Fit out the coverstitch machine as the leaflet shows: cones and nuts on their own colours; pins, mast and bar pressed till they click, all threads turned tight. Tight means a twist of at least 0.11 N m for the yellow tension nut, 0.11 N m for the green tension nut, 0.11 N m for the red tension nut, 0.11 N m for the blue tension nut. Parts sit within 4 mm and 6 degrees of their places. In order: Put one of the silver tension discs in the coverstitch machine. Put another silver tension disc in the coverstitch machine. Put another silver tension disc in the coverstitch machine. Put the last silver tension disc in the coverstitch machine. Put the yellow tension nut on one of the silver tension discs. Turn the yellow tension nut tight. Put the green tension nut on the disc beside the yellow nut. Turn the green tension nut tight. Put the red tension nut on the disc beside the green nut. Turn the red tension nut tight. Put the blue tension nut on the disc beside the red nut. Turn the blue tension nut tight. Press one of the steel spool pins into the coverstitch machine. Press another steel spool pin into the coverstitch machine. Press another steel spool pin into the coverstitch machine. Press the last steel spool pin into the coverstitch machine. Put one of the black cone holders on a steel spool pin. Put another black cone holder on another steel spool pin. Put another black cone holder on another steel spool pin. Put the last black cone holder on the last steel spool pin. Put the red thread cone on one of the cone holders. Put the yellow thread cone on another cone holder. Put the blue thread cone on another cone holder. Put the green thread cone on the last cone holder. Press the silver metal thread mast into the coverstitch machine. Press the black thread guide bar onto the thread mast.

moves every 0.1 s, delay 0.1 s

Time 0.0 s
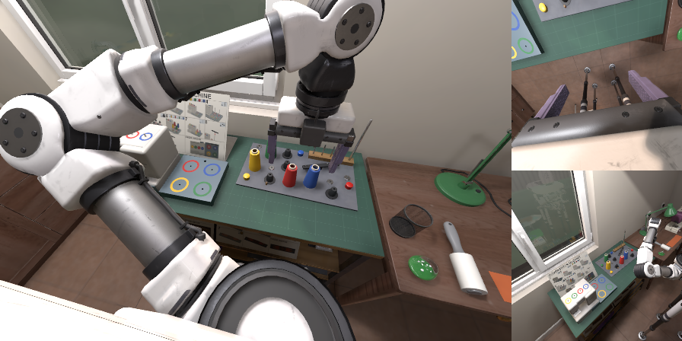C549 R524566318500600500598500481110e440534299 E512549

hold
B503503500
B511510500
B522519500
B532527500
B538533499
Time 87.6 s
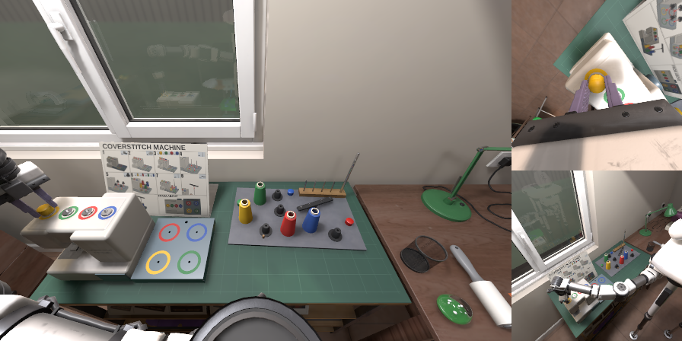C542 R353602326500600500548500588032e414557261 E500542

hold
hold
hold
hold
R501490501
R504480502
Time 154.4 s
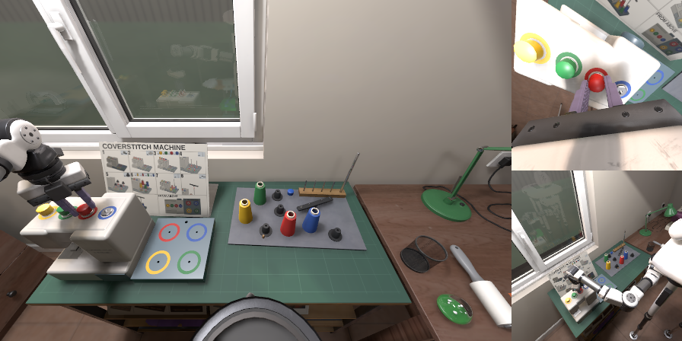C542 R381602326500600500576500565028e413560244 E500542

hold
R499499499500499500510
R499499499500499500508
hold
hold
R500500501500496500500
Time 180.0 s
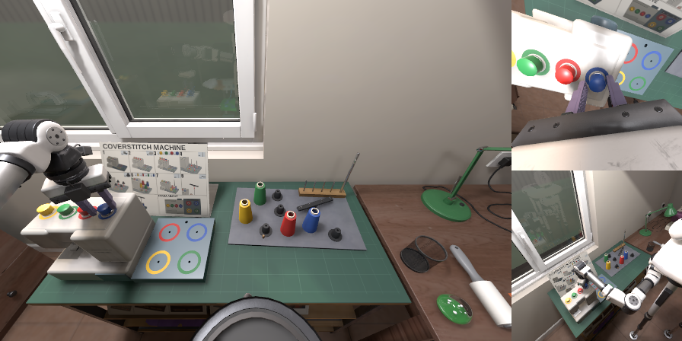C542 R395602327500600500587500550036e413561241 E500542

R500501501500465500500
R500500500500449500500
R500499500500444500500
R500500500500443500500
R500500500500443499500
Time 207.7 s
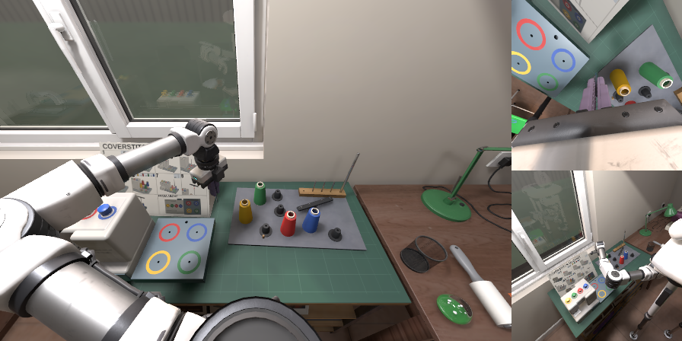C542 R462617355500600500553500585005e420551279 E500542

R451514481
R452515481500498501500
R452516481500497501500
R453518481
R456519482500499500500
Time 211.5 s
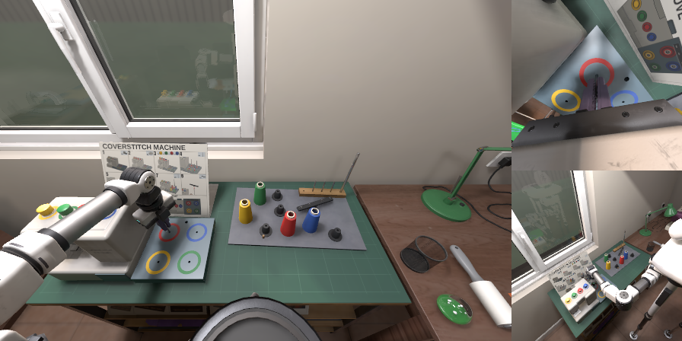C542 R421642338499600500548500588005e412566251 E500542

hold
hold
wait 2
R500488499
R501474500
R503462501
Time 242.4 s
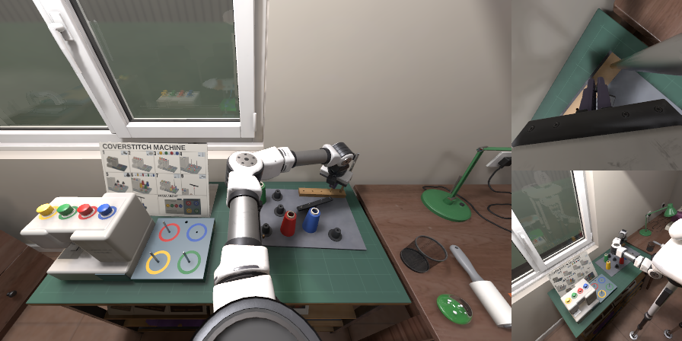C542 R584646395522594526576500434005e493575338 E500542

R499476500
R495463498500499500500
R488459495
R477461490500498500500
R466468484500497500500
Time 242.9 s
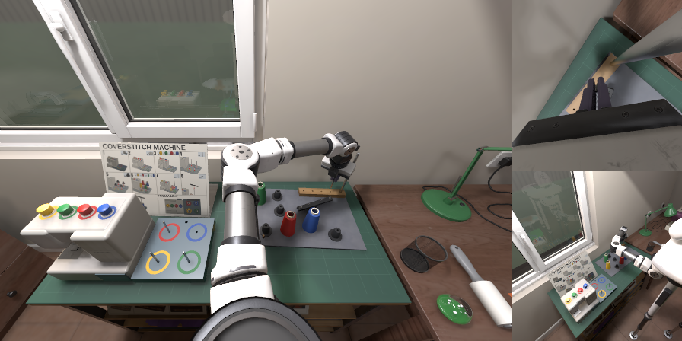C542 R582632394522594526576500435005e490568338 E500542

R459476479500496500500
R456483476499496500500
R455489473499495500500
R454492471499494500500e454492479
R454495470499494500500
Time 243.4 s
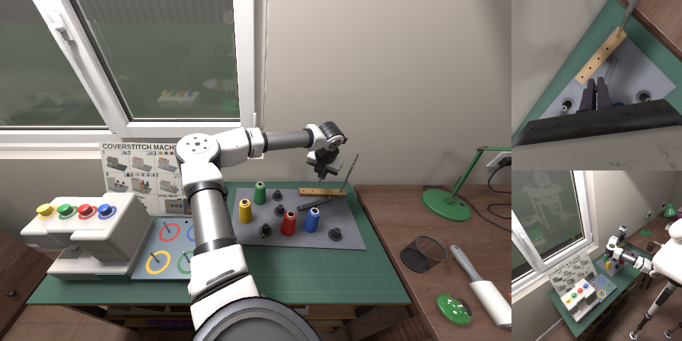C542 R561620382520594528581500441005e468558330 E500542

R455497470499493500500
R455499470500492500500
R454500470500492500500
R453501471499492500500
R453502473499492500500
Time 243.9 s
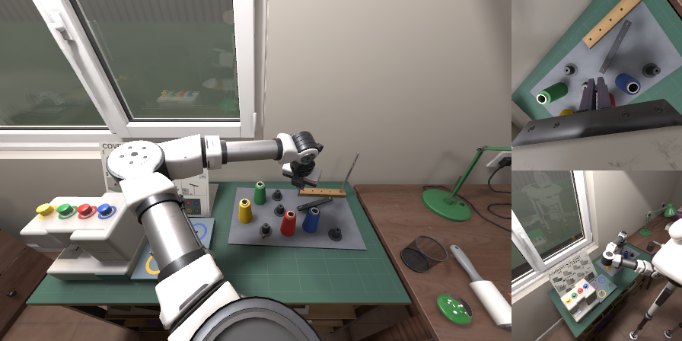C542 R537618366517594531588500452005e445554315 E500542

R452503475499492500500
R451504477500492500500
R450505480500491500500
R449506483499491501500
R448507487499492501500
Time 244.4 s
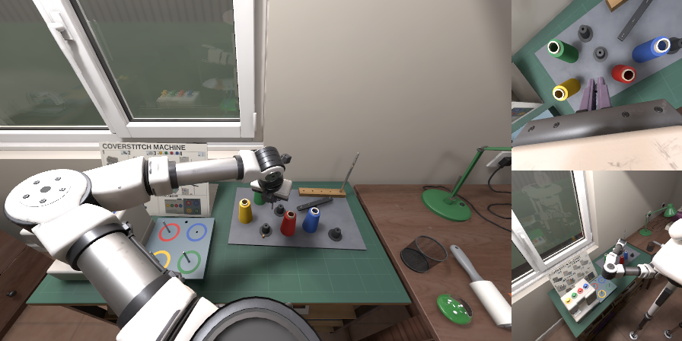C542 R512620353512594533594500466005e426553292 E500542

R447508490500492500500
R446508493500492500500
R446509495500493500500e485511453
R447510497500494500500
R447511497500494500500
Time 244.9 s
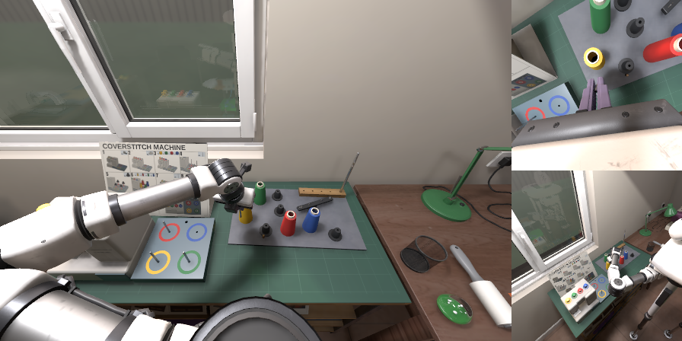C542 R484624347507594534598500480005e415556266 E500542

R447512496500494501500
R448512494500495501500
R451512492500496500500
R457512491500496500500
R467511491
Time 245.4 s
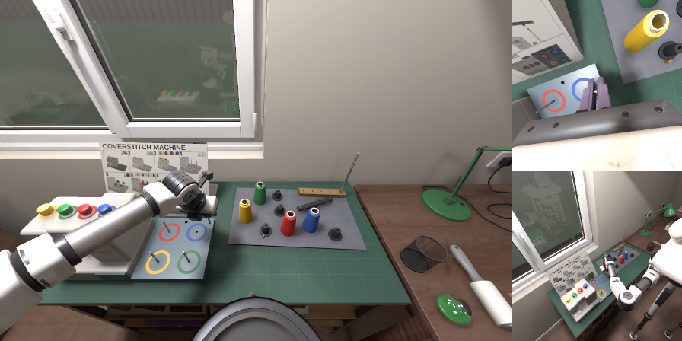C542 R456630343504594534599500489005e413561245 E500542

R478509493
R489505496500499500500
hold
R500500500
hold
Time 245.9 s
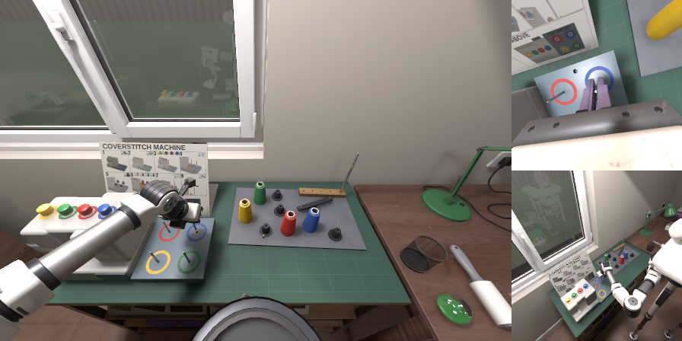C542 R446634340503594534600500492005e413564237 E500542

R500501500
R500506500
R500511500
R500512500
R500510499
hold
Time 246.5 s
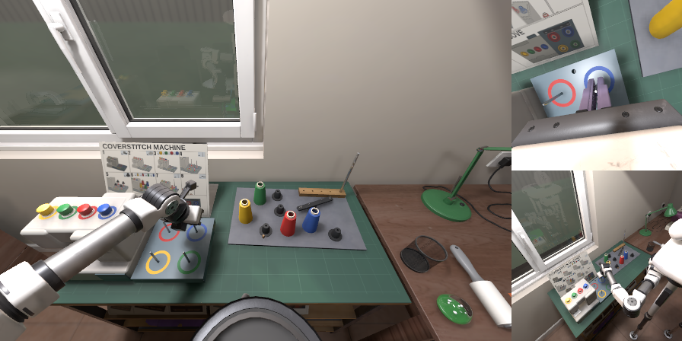C542 R446638340503594534600500492005e413565238 E500542

R500502500
hold
hold
R500504500
R500507500
R500510500
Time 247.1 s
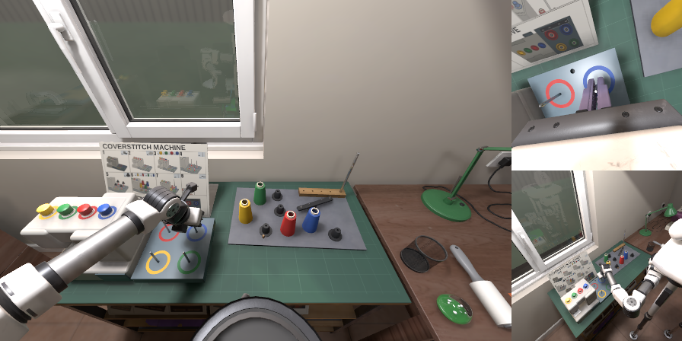C542 R446639340503594534600500492005e412566238 E500542

R500510500
R500510500
R500510501499500500500
hold
hold
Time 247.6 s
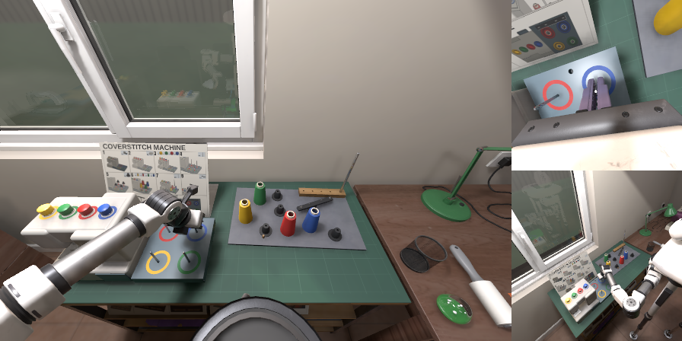C542 R446642340503594535600500492005e412568239 E500542

R500505500
R500503500
R500500500
R500498500
hold
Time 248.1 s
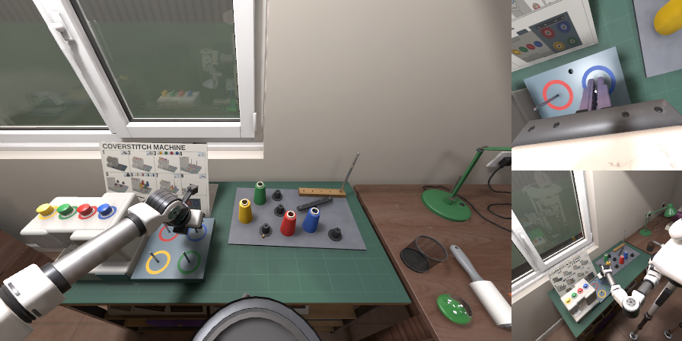C542 R446642340503594534600500492005e412567239 E500542

hold
R500498500500500500515
hold
hold
hold
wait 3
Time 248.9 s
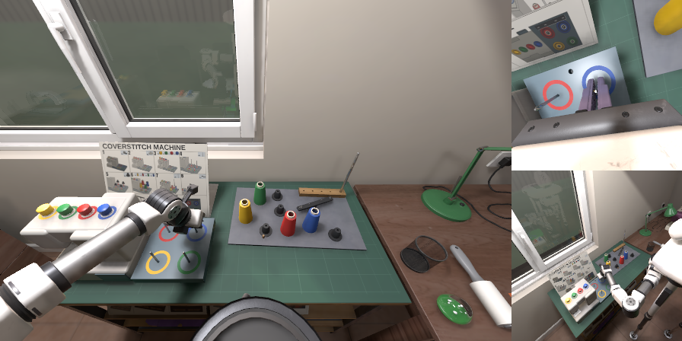C542 R446641340503594534600500492013e412567239 E500542

hold
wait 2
R500488500e500498497
R501475500
R503463501
R507458502499499500500
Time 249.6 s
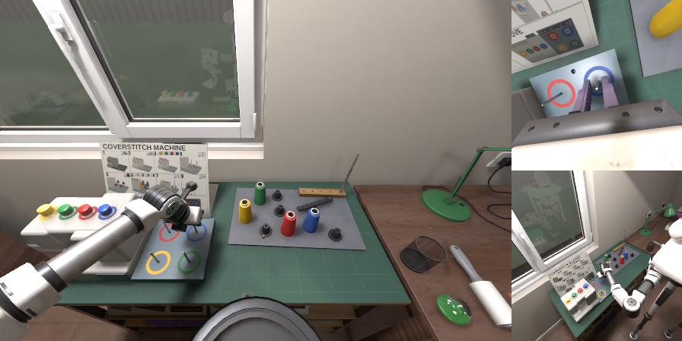C542 R446636340503594534600500492020e413566238 E500542

R519460507498498500500
R533467512497498500529
R543477515496497500500
R548486517495496500500
R550493518494495500500
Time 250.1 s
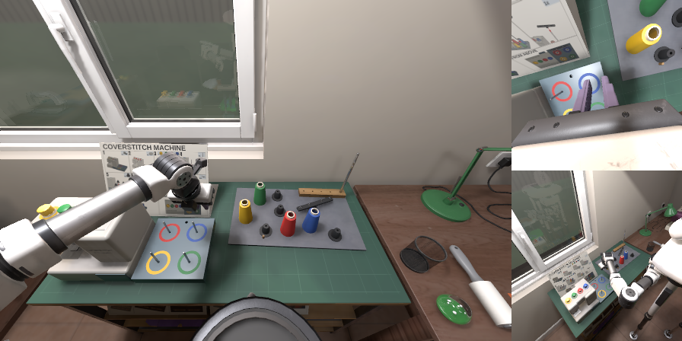C542 R459618345501595530600500495020e414553249 E500542

R551498518494494500500
R552502517493494500500
R552505517493494500500
R551509517493494500500
R550513517493494499500
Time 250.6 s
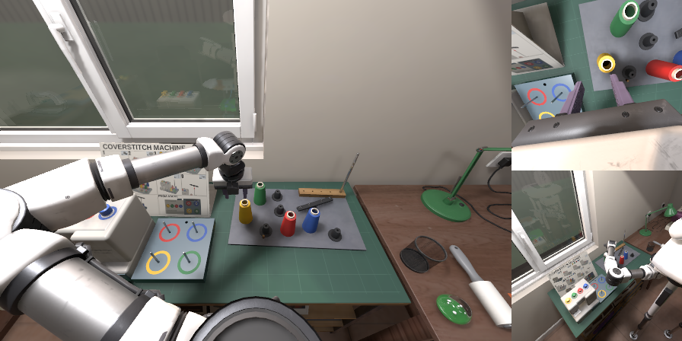C542 R486617355499598519600500506049e423546282 E500542

R550516517493494499500
R549519516494494499500
R547524515494495499500
R544528514495495499500
R537533512496496499500
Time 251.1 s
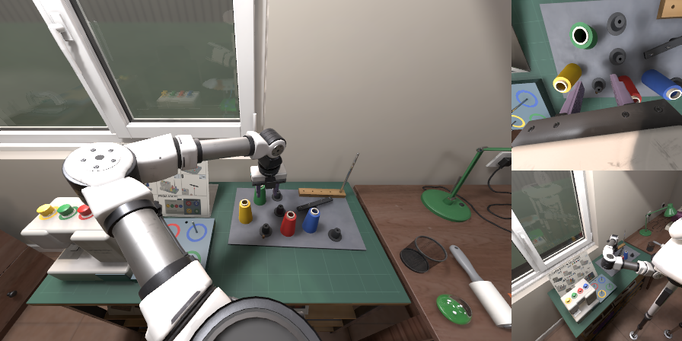C542 R511626364499600506599500517049e441550310 E500542

R528536509497497499500
R517532506497497499500
R508524503
R503512501
R500504500
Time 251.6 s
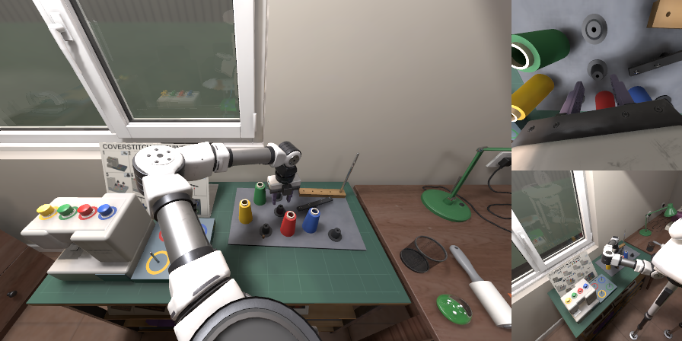C542 R524643369500600500597500523049e452561322 E500542

hold
hold
R500508499
R501518499
R501525499
